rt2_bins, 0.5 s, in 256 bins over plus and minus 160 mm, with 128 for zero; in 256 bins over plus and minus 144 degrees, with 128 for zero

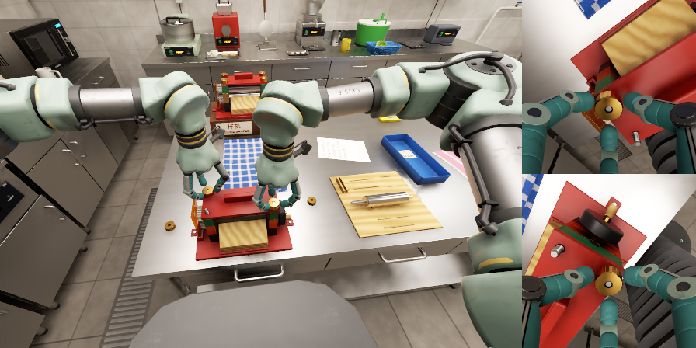R 420 -81 165, 0 0 -100, -100 -5 0, 33, tips 0 -25 146, 21 12 146, -21 12 146. L 479 87 165, 0 0 -100, -8 -100 0, 34, tips 0 25 147, 21 -12 147, -22 -12 146. Base. Head -7 45. Camera 108 -10 571, 70 -9 -71, -12 -99 0

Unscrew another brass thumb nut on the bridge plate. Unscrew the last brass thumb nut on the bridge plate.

0 128 128 122 128 128 71 195 128 128 128 128 128 128 128 128 128 128 128 122 128 128 72 195 128 128 128 128 128 128 128 128 128 128 128 128 128 128
